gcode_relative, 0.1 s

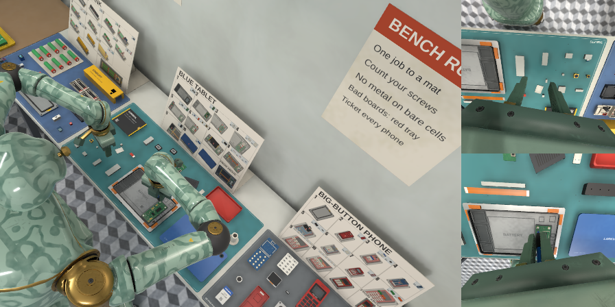R 429 -61 70, 0 0 -100, 27 -96 0, 11. L 406 210 85, 0 0 -100, 18 98 0, 43. Base. Camera 57 -499 1282, 48 27 -84, 68 -72 15

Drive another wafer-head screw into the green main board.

T1 G91 G1 X-0.1 Y1.1 Z0.0 A0.1 B0.0 C-12.6 S0.0
